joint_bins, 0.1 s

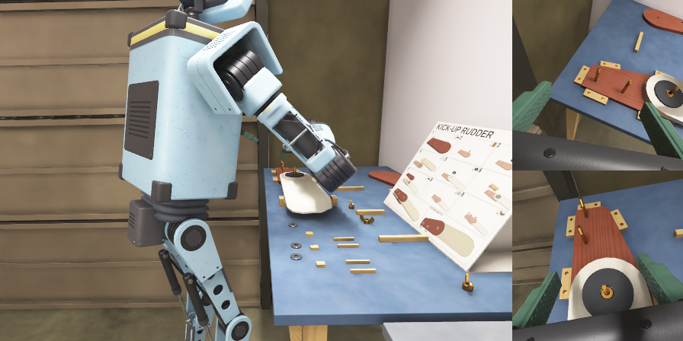R joints 46 27 -53 112 -136 57 4, 457 9 110, 41 67 -62, 85 -53 0, 90. L joints 8 31 0 139 -143 73 3, 420 242 167, 75 -35 -57, -42 -91 0, 104. Torso joints 507. Base. Camera -444 -898 348, 60 77 -23, 79 -61 -2

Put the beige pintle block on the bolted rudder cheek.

130 129 126 128 128 127 130 208 128 128 128 128 128 128 128 242 128 128 128 128
